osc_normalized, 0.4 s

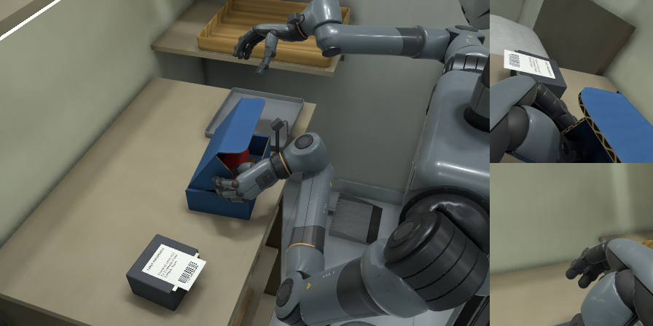R 574 -310 279, 40 48 -78, 86 -49 14, 70, tips 16 4 124, 28 90 125, 6 90 125, -16 90 121. L 534 -32 123, 89 -10 -45, -8 -99 7, 0, tips 17 -38 124, 24 -54 125, 6 -54 124, -13 -49 121. Base. Camera 145 615 880, 32 -65 -68, -91 -41 -4

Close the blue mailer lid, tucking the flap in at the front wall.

[-0.017, 0.501, -0.020, -0.290, 0.120, 0.301, -0.46, 0.000, 0.000, 0.000, 0.000, 0.000, 0.000, 0.000, 0.000, 0.000, 0.000, 0.000, 0.000, 0.000, 0.000, 0.000, 0.000, 0.000, 0.000, 1.00, 0.000, 0.000, 0.000, 0.000, 0.000, 0.000, 0.000, 0.000, 0.000, 0.000, 0.000, 0.000, 0.000, 0.000, 0.000]
